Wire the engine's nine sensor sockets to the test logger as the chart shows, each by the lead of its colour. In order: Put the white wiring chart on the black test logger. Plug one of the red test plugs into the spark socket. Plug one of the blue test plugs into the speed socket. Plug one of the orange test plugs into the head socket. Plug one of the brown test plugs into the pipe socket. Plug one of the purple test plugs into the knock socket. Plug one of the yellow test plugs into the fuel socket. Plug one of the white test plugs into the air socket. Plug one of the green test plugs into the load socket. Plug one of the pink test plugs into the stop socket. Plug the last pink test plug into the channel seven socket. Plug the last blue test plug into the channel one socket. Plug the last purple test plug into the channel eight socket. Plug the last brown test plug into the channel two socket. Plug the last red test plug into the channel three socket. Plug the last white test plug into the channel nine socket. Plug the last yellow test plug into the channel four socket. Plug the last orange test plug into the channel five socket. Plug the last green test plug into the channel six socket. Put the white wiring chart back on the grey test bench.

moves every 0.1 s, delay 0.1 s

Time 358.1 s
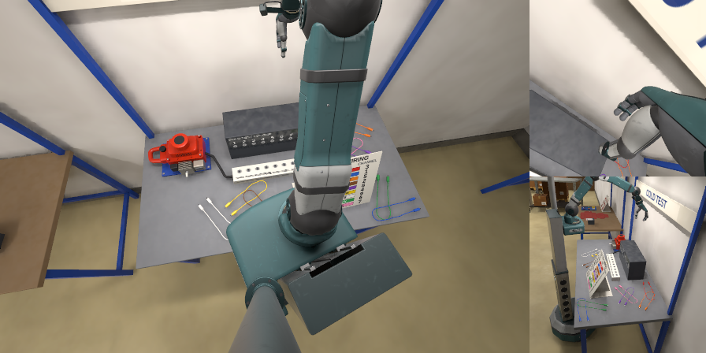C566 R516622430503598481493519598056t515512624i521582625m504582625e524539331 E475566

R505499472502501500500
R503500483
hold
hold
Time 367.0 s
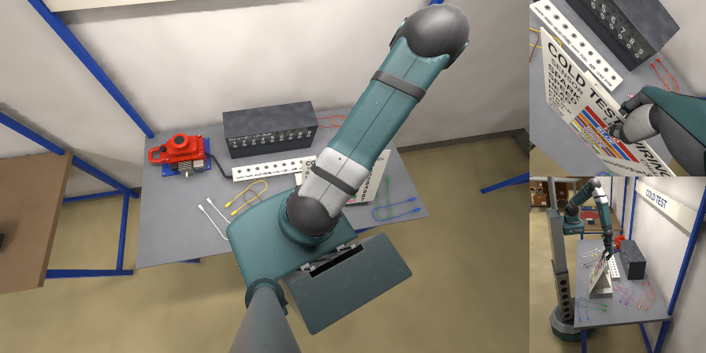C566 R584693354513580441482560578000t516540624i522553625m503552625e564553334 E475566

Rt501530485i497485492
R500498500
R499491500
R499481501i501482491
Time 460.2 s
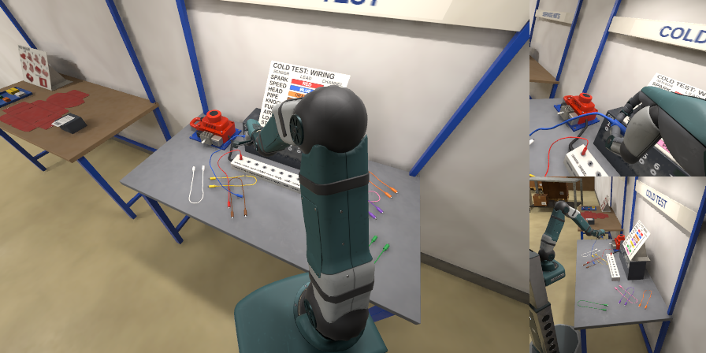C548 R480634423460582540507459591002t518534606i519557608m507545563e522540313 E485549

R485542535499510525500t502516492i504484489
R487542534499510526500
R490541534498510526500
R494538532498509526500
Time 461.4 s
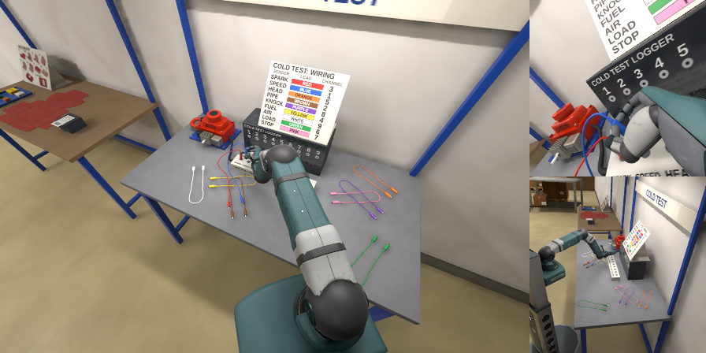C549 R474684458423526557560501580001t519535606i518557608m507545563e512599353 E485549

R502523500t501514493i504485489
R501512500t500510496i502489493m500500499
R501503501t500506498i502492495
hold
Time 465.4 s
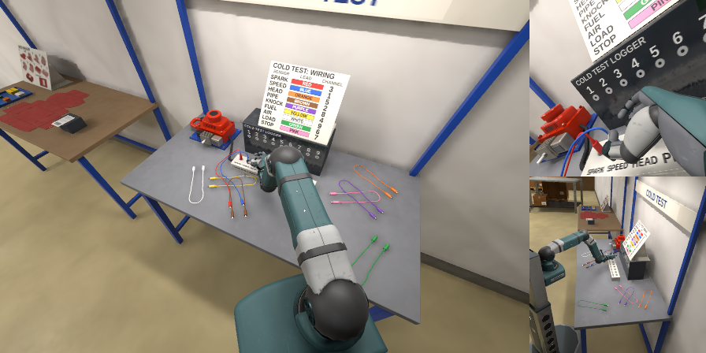C548 R484686451425527561563499578014t518527607i517567607m507543571e515601354 E485549

R524477478497500485500
R529487470496499479500
R531492467495498476500m500500501
R531493466495497476500
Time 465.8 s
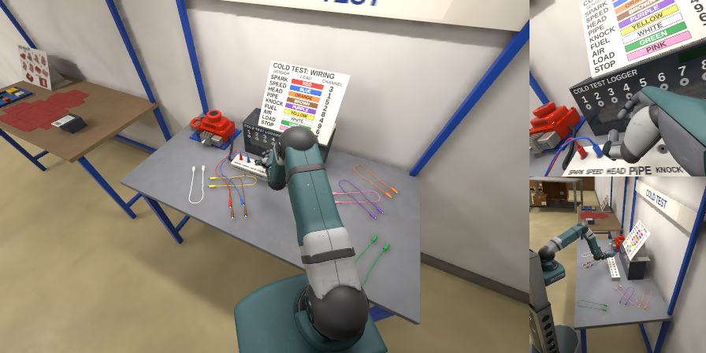C548 R495678441434546559561487579013t518527607i517567607m507543574e520582350 E485549

R531494466494496476500
R532494466493495476500
R531494466492495476500
R532494466492494477500
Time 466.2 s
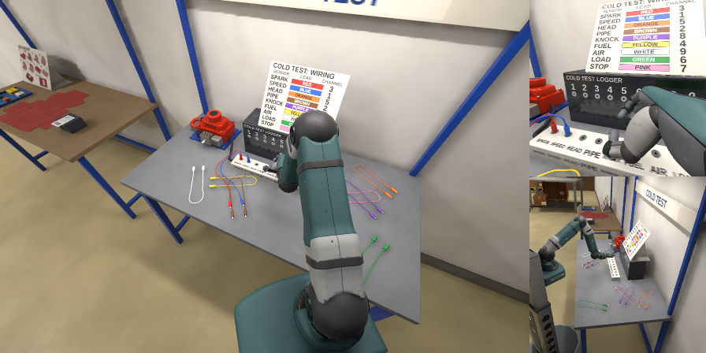C548 R510676426451571550549475583013t518527607i517567607m507543574e526568343 E485549

R532494466491493477500
R533495466490493478500
R533495466490492478500
R533494466490491479500
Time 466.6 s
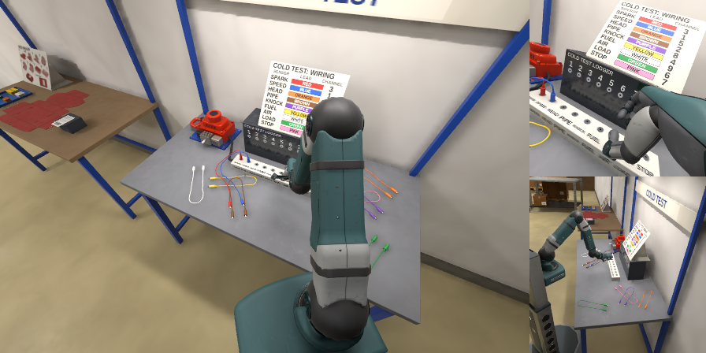C548 R524674411474589536532473591013t518527607i517567607m507543574e532555334 E485549

R534495465489491480500
R535495465488491480500
R535495465488490481500
R534496466488490482500
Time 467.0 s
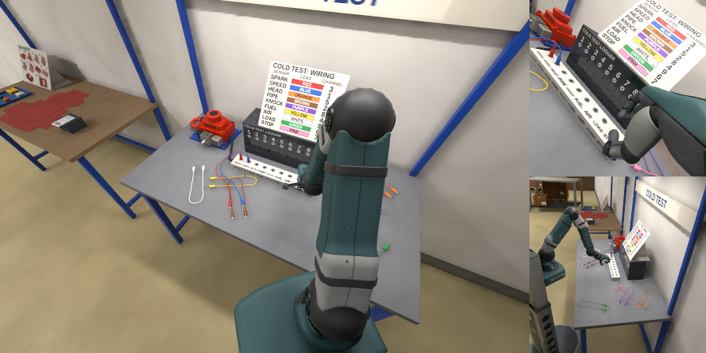C548 R539672395498598520512480597013t518527607i517567607m507543574e538546324 E485549

R531497470489491485500
R527497474490492488500
R519498481492494492500
R511499487495496495500
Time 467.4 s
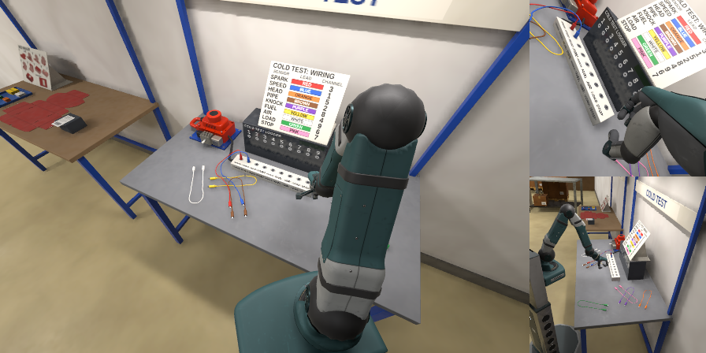C548 R550671384515599508498492600013t518527607i517567607m507543574e541541315 E485549

R506499494
hold
R501500500499500500500
hold
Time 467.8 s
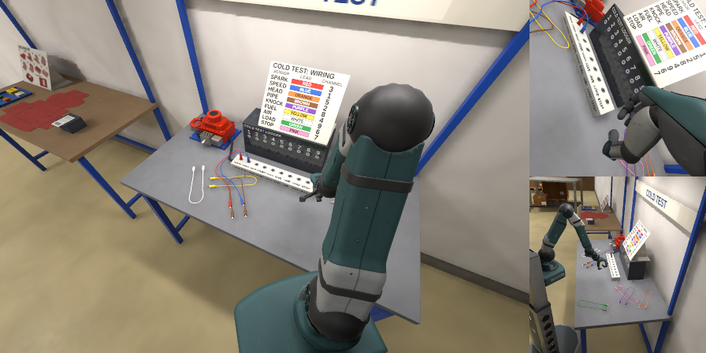C548 R553671380519598504495497600013t518527607i517567607m507543574e542539313 E485549

hold
B501500500
B509500500
B524500500
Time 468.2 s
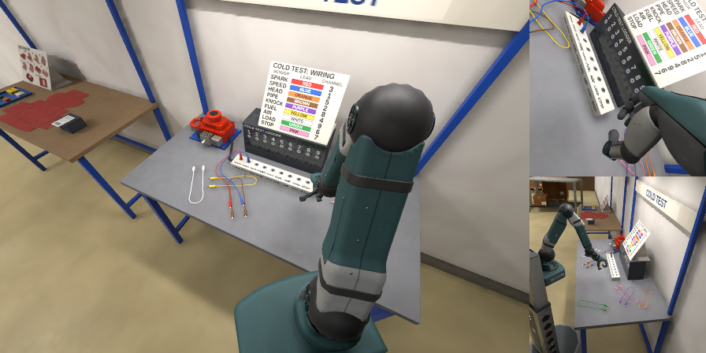C548 R553671380519598504494497600013t518527607i517567607m507543574e542539313 E485549

B539500500
B548500500
B548500500
B540500500
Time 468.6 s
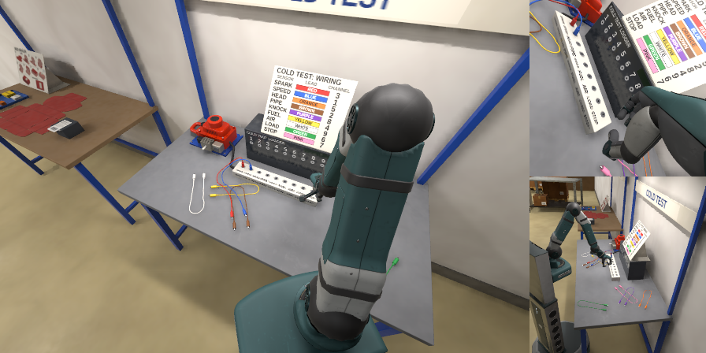C549 R554671380519598503494498600013t518527607i517567607m507543574e543539310 E485549

B525500500
B510500498
B502500491
B502500479
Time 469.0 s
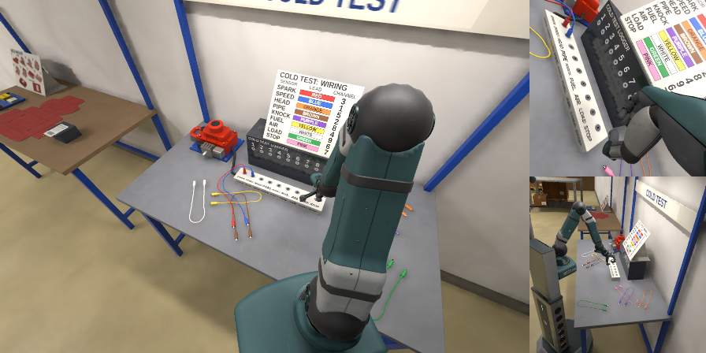C549 R554671380519598503494498600013t518527607i517567607m507543574e542539313 E485549

B505500466
R500501502 B508500455
R501500500 B510500445
B511499436
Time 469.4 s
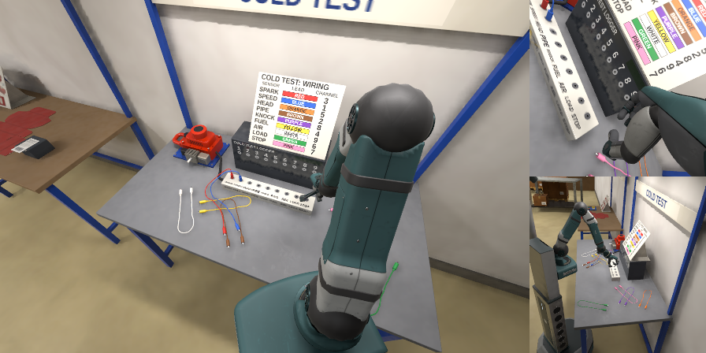C549 R554671380519598503494498600013t518527607i517567607m507543574e541539312 E485549

R501500500 B512499429
B512499426
B513499423
B513499422
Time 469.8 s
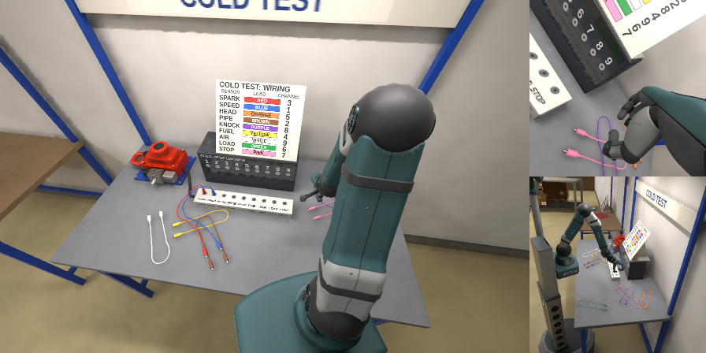C549 R554671380519598503495498600013t518527607i517567607m507543574e542539313 E485549

B513499424
B513499428
B512499433
B510499441
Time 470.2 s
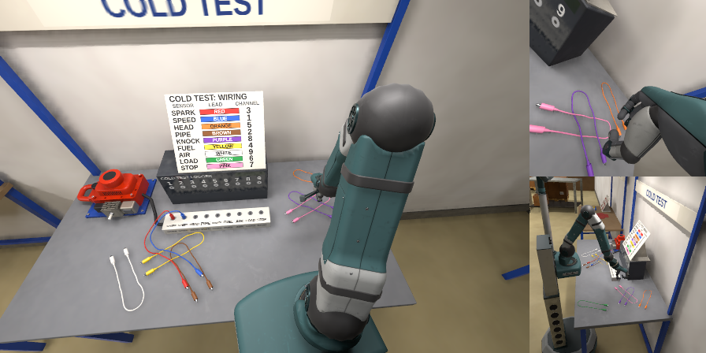C548 R554671380519598503495498600013t518527607i517567607m507543574e542539313 E485549

B508499451
B506500462
B504500473
R499500500 B503500486
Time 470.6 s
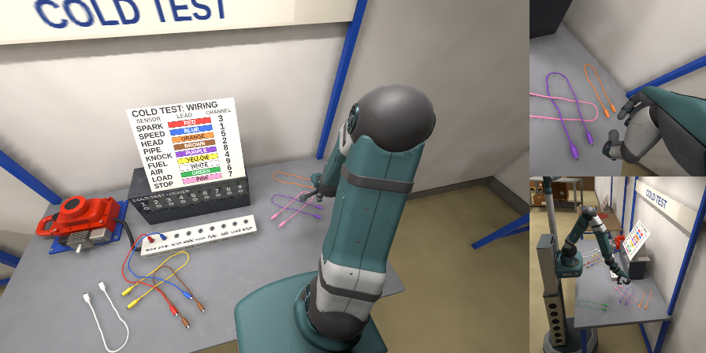C549 R554671380519598503495498600013t518527607i517567607m507543574e542539312 E485549

hold
hold
hold
hold
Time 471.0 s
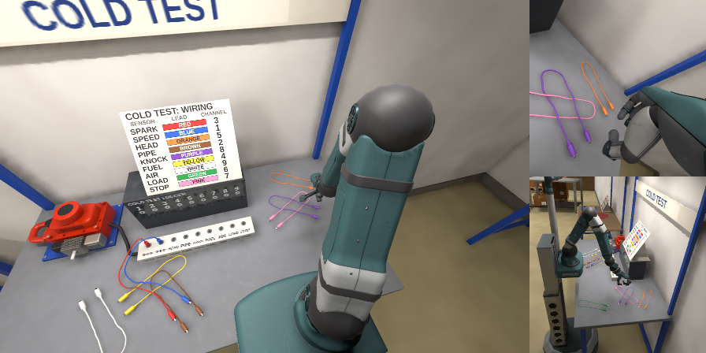C548 R554671380519598503494498600013t518527607i517567607m507543574e542539313 E485549

E509503
E533511
E566523
E596534
